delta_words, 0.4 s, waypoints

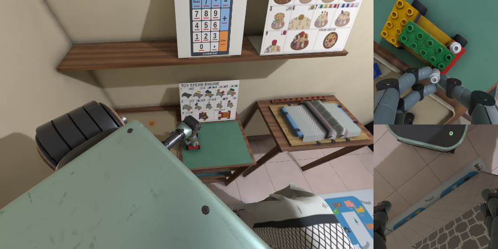R 275 997 -263, 0 100 0, 48 0 87, 126, tips 0 -75 146, 12 74 147, -12 74 147. L 15 797 398, -3 100 7, 64 7 -77, 3, tips 0 11 145, 12 -13 146, -12 -5 143. Base. Head 44 56. Camera 1685, 0 83 56, 100 0 0

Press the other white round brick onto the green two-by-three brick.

R right 0 tipaway 0t500500500i500500500m500500500 L right 2 down 8 away 1 tipnear 1 close 3t500491496i500515494m500500500 B500500500 E499500
